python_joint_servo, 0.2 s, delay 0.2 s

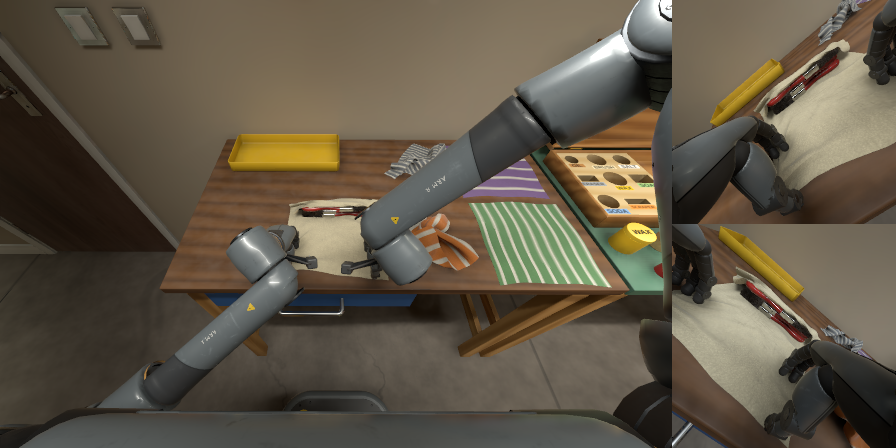R joints 114 41 -129 123 -137 51 -52, 441 -89 866, 1 0 -100, 100 1 1, 57, tips 16 10 124, 27 83 125, 6 83 124, -16 83 121. L joints 1 29 -41 129 -6 -84 49, 450 114 866, 1 -1 -100, -100 0 -1, 56, tips 16 -11 123, 27 -84 124, 6 -83 124, -16 -84 121. Torso joints 668. Base. Head 0 52. Camera 124 0 1416, 62 0 -79, 0 -100 0
right.servo_j([1.997, 0.708, -2.256, 2.150, -2.385, 0.885, -0.901])
right.gripper.move(0.057)
right.move_thumb(0.016, 0.010, 0.124)
right.move_index(0.027, 0.083, 0.125)
right.move_middle(0.006, 0.083, 0.124)
right.move_ring(-0.016, 0.083, 0.121)
left.servo_j([0.011, 0.504, -0.710, 2.257, -0.098, -1.468, 0.859])
left.gripper.move(0.056)
left.move_thumb(0.016, -0.011, 0.123)
left.move_index(0.027, -0.084, 0.124)
left.move_middle(0.006, -0.083, 0.124)
left.move_ring(-0.016, -0.084, 0.121)
torso.move(0.668)
base.move(0.000, 0.000, 0.000)
head.move(0.002, 0.907)

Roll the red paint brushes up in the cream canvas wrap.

right.servo_j([1.991, 0.706, -2.260, 2.137, -2.388, 0.876, -0.905])
right.gripper.move(0.034)
right.move_thumb(0.017, 0.016, 0.123)
right.move_index(0.027, 0.075, 0.125)
right.move_middle(0.006, 0.075, 0.124)
right.move_ring(-0.016, 0.075, 0.121)
left.servo_j([0.016, 0.502, -0.709, 2.238, -0.093, -1.458, 0.858])
left.gripper.move(0.035)
left.move_thumb(0.016, -0.016, 0.123)
left.move_index(0.027, -0.075, 0.124)
left.move_middle(0.006, -0.076, 0.124)
left.move_ring(-0.016, -0.075, 0.121)
head.move(0.004, 0.906)
